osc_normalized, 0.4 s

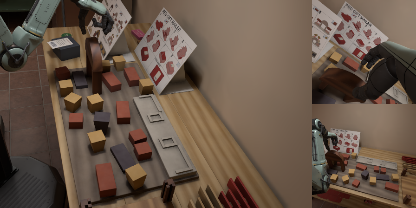R 272 419 305, 0 0 -100, 71 70 0, 70, tips 20 12 149, 30 101 150, 8 101 150, -13 49 80. Base. Camera 941 -586 926, -25 73 -64, 90 41 12

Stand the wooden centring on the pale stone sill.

[-0.018, 0.001, -0.051, 0.000, 0.000, 0.007, -0.22, 0.000, 0.000, 0.000, 0.000, 0.000, 0.000, 0.000, 0.000, 0.000, 0.000, 0.000, 0.000, 0.000, 0.000, 0.000]
